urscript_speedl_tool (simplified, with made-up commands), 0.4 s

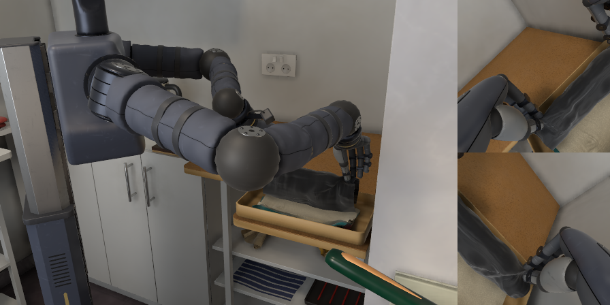R 271 446 940, 19 98 7, 31 -13 94, 0, tips 16 40 126, 21 53 126, 4 54 126, -13 47 121, -28 49 109. L 103 445 1029, 15 99 3, -71 13 -69, 0, tips 14 -40 125, 19 -52 126, 4 -53 127, -13 -47 122, -28 -49 110. Base. Camera 1421, -1 37 93, 100 3 0

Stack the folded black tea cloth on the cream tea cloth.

right: speedl(in_tool([0.011, -0.062, 0.040, 0.07, -0.06, 0.07]), a=5)
right: rq_move(255)
right: set_thumb([0.000, 0.000, 0.000])
right: set_index([0.000, 0.000, 0.000])
right: set_middle([0.000, 0.000, 0.000])
right: set_ring([0.000, 0.000, 0.000])
right: set_little([0.000, 0.000, 0.000])
left: speedl(in_tool([0.016, 0.062, 0.046, -0.08, 0.08, 0.02]), a=5)
left: rq_move(255)
left: set_thumb([0.000, 0.000, 0.000])
left: set_index([0.000, 0.000, 0.000])
left: set_middle([0.000, 0.000, 0.000])
left: set_ring([0.000, 0.000, 0.000])
left: set_little([0.000, 0.000, 0.000])
set_base([0.000, 0.000, 0.000])
